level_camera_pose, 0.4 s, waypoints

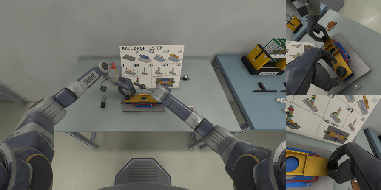R 111 666 427, 0 100 1, 41 -1 91, 22, tips 13 29 124, 24 64 125, 6 68 125, -10 43 56, -22 42 51. L -99 642 436, 1 100 2, -100 1 9, 38, tips 14 -21 124, 25 -74 125, 6 -73 125, -10 -40 63, -21 -39 57. Base. Head 0 56. Camera 735, 0 83 56, 100 0 0
R528666357500600501541499591022t500500500i500500500m500500500r500500500l500500500 L475660359501600502400501509038t500500500i500500500m500500500r500500500l500500500 B500500500 E500500

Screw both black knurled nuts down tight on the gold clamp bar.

R528666356500600500542500591006t512528489i497486495m499484493l501499501 L475660359501600501400501509044t501503500i499498500m500497500r500500503l500500502
